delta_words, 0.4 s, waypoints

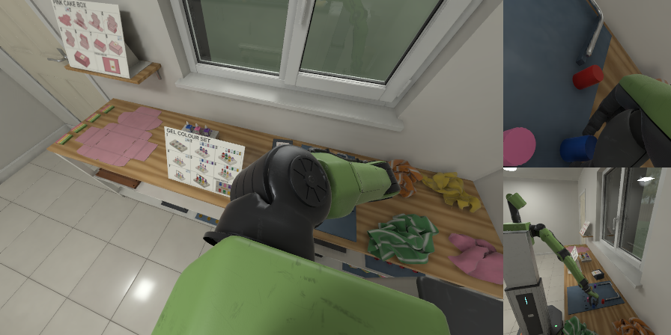R 530 797 364, 27 94 -23, 46 8 89, 17, tips 15 25 124, 15 69 126, 7 43 74, -10 40 66. Base. Head -72 56. Camera 1584, 0 83 56, 100 0 0

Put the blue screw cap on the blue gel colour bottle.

R up 1 near 1 tipaway 0 close 6t500501500i500496500m500500500r500500500 E502500
